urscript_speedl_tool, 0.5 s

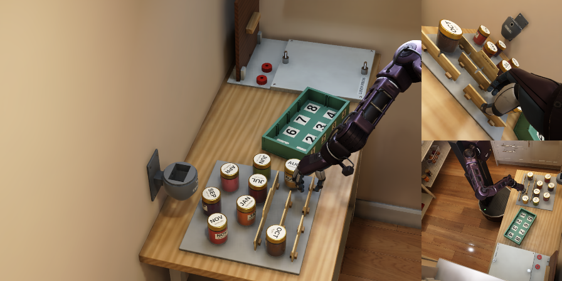R 205 1342 1316, 0 100 0, -99 0 11, 26, tips 13 19 105, 18 58 106, 3 58 105, -10 59 102, -23 59 92. Base. Camera 1417, -3 66 75, 100 4 0

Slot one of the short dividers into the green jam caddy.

speedl(in_tool([0.000, 0.000, 0.005, 0.00, 0.00, 0.00]), a=5)
rq_move(202)
set_thumb([0.000, 0.002, 0.000])
set_index([0.000, -0.006, 0.000])
set_middle([0.000, -0.007, 0.000])
set_ring([0.000, -0.003, 0.000])
set_little([0.000, -0.002, 0.000])
set_base([0.000, 0.000, 0.000])
